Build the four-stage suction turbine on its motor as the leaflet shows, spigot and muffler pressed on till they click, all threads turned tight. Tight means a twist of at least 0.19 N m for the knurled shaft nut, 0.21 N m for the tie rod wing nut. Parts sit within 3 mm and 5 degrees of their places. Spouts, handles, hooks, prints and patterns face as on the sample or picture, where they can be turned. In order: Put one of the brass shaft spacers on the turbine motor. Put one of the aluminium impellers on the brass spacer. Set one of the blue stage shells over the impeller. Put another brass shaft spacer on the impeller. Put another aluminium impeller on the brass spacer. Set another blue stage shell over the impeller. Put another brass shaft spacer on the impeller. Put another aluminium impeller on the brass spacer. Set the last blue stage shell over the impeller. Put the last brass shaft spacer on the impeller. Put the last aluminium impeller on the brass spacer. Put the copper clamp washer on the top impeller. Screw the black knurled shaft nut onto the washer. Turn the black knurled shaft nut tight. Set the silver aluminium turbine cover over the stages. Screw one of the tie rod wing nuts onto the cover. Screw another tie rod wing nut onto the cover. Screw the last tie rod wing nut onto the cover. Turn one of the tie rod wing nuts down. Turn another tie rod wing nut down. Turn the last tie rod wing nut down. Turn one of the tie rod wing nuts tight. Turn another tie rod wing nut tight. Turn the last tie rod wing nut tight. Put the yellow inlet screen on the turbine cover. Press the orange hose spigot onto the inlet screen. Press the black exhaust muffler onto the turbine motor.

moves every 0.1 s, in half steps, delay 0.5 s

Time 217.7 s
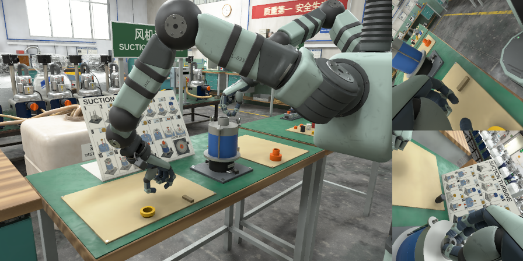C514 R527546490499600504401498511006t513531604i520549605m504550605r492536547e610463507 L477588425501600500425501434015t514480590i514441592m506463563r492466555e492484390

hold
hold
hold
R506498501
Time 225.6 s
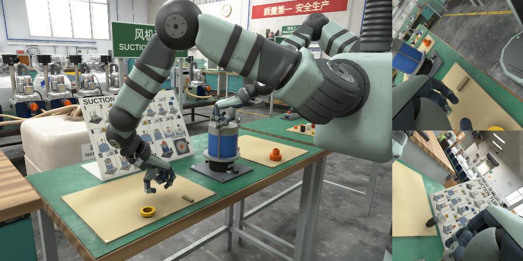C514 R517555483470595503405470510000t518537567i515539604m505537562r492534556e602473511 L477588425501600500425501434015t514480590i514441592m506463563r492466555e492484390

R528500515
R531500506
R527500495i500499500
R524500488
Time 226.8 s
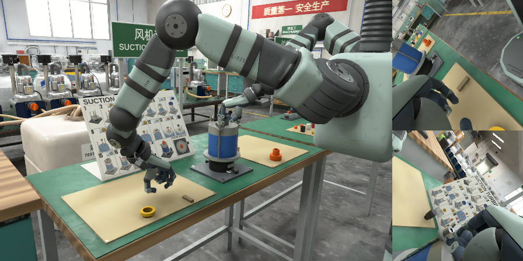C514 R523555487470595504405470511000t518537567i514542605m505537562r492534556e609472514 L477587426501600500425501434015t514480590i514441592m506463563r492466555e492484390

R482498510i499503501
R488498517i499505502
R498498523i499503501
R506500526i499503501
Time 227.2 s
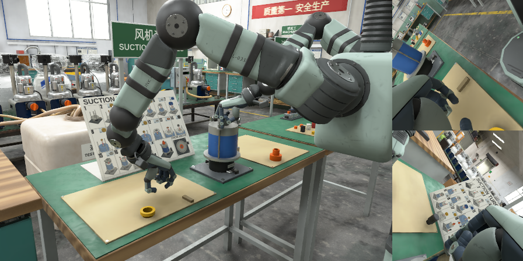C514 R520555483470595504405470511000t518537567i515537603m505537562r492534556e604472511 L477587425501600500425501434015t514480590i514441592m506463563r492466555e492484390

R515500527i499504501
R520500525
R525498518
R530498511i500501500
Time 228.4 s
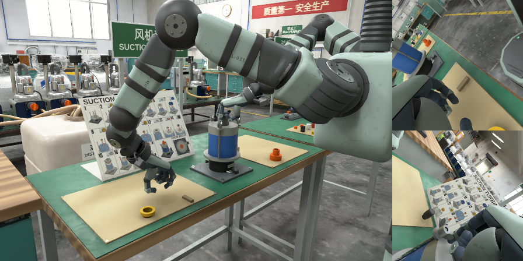C514 R523555490470595504405469511000t518537567i513547606m505537562r492534556e609473515 L477587425501600500425501434015t514480590i514441592m506463563r492466555e492483390

R473500481i500499500
R472500492i499503501
R478502505i500501500
R484500516
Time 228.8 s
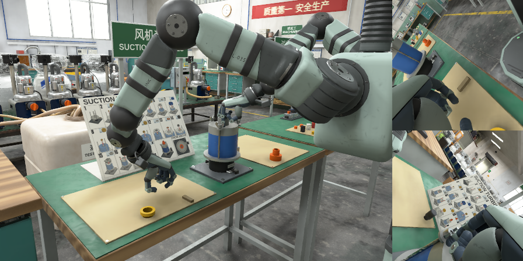C514 R523555486470595504405470511000t518537567i515539604m505537562r492534556e607471513 L477587426501600500425500434015t514480590i514441592m506463563r492466555e492484390

R494500524
R502500524
R510498525
R519498526
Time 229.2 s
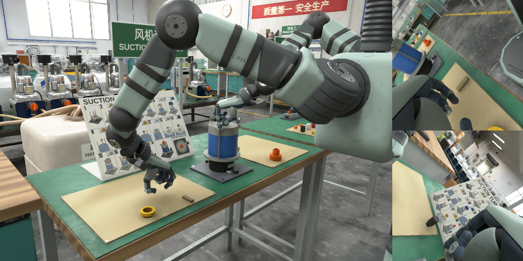C514 R518555482470595504405470510000t518537567i515535602m505537562r492534556e602472510 L477588425501600500425501434015t514480590i514441592m506463563r492466555e492484390

R525500524i500497499e525508521
R530500517i500499500
R531498506i501493497
R527498495i501495498
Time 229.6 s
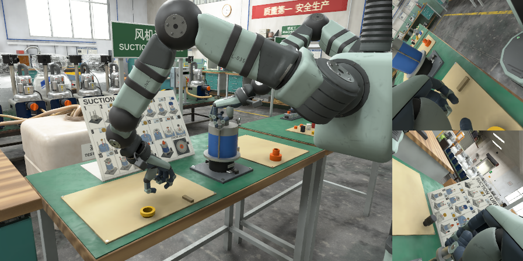C514 R516555486470595503405470510000t518537567i515537603m505537562r492534556e603473511 L477588425501600500425501434015t514480590i514441592m506463563r492466555e492484390

R521498485i502491496
R513498478i501494498
R505498475i501494497
R498500473i501494497
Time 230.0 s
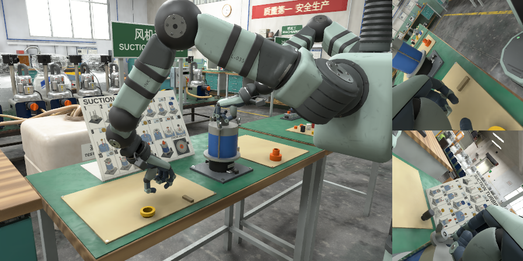C514 R520555491470595504405470511000t518537567i514541604m505537562r492534556e608474515 L477588426501600500425501434015t514480590i514441592m506463563r492466555e492484390

R490500475
R484500477
R479500484
R478500492
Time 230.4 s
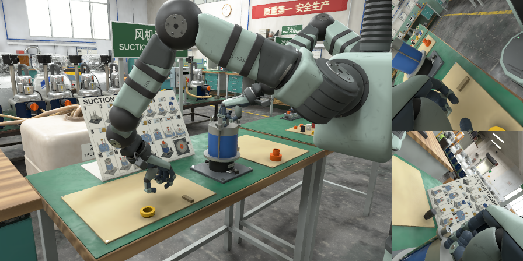C514 R523555488470595504405470511000t518537567i516534602m505537562r492534556e609473515 L477587425501600500425501434015t514480590i514441592m506463563r492466555e492484390

R480500504
R482498513i500501501
R488498520i500502501
R498500525
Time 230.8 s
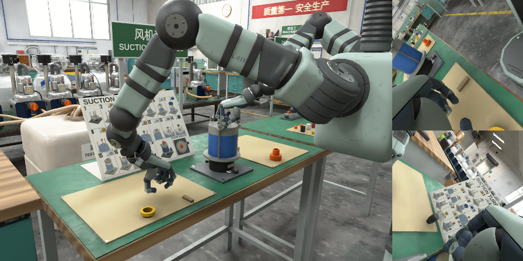C514 R521555483470595504405470510000t518537567i517528599m505537562r492534556e605472511 L477587425501600500425501434015t514480590i514441592m506463563r492466555e492484390

R507500528i499502501
R515500534i499504502
R523500538i499504502
R533502540i499503502
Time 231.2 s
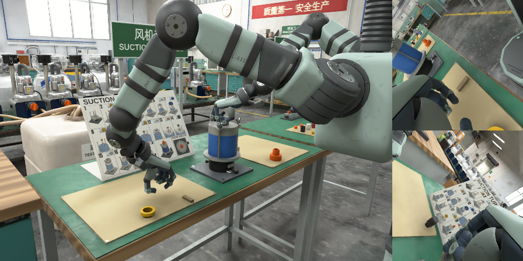C514 R516555483470595503405470510000t518537568i517528599m505537562r492534556e602472510 L477588425501600500425501434015t514480590i514441592m506463563r492466555e492484390

R539502528i500498499
R534498506
R525496487i501494497
R515498477
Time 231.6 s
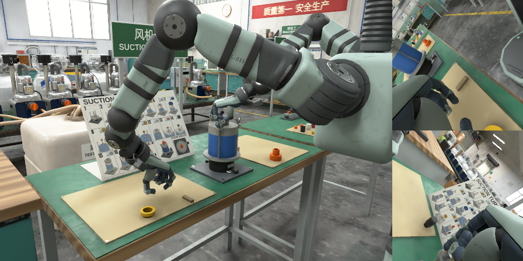C514 R516554485470595502405469510000t518537567i516534602m505537562r492534556e604473512 L477588424501600500425501434015t514480590i514441592m506463563r492466555e492484390

R505500475i499502501
R499500477i499505503
R493498480e480502491
R488498479
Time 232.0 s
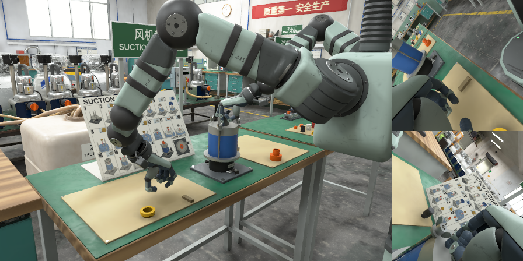C514 R523555491470595504405469511000t518537567i515536603m505537562r492534556e609473515 L477587426501600499425500434015t514480590i514441592m506463563r492466555e492483390

R482498484
R479498487i499503501
R482498497
R488500502
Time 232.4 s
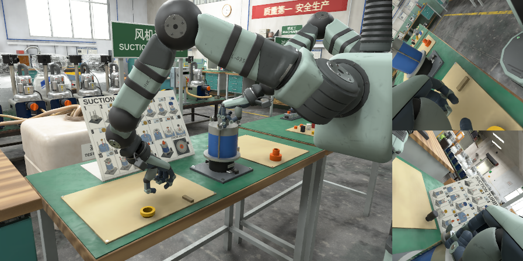C514 R523555485470595504405470511000t518537567i515538604m505537562r492534556e607471513 L477588425501600500425501434015t514480590i514441592m506463563r492466555e492484390

Ri499505502
R500498503i499506502
hold
Ri499505501
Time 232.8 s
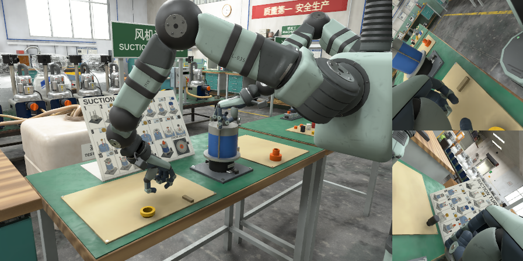C514 R519555482470595504405470511000t518537567i515537603m505537562r492534556e603472510 L477588425501600500425501434015t514480590i514441592m506463563r492466555e492484390

R501498502
R497498505
R493498511
R496498517
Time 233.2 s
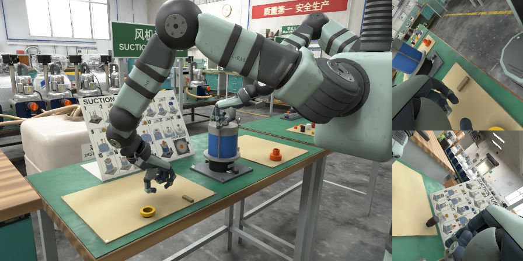C514 R517555483470595504405470511000t518537567i515539604m505537562r492534556e602472510 L477587425501600500425501434015t514480590i514441592m506463563r492466555e492484390

R501500523
R510500528
R517500527i499506502
R525500524i499506502
